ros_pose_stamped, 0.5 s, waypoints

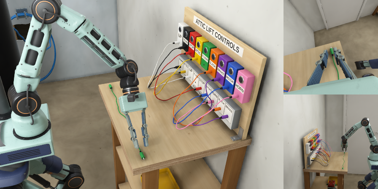R 419 -245 58, -1 -62 -79, -100 1 0, 25. Base. Camera 159 -1032 823, 27 79 -55, 95 -32 0
pose: {position: {x: 0.4193, y: -0.2445, z: 0.0576}, orientation: {x: 0.664, y: -0.672, z: 0.230, w: 0.233}}
gripper: {position: 0.0248}
base: {forward: 0.0000, left: 0.0000, turn_left: 0.000}

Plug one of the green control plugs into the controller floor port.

pose: {position: {x: 0.4199, y: -0.2518, z: 0.0228}, orientation: {x: 0.667, y: -0.669, z: 0.231, w: 0.232}}
gripper: {position: 0.0253}
base: {forward: 0.0001, left: 0.0000, turn_left: 0.000}
